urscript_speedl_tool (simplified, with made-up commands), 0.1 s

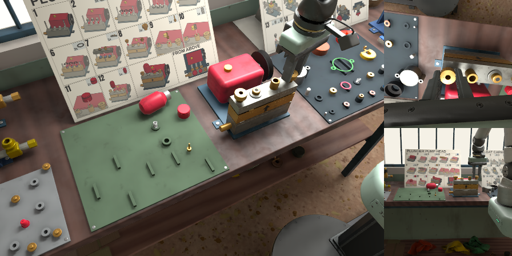R 233 490 521, 0 100 0, -78 0 -63, 25. Camera 621, 1 80 60, 100 -1 0

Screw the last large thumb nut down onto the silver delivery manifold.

speedl(in_tool([0.000, -0.001, 0.000, -0.07, 0.05, 1.97]), a=5)
rq_move(220)
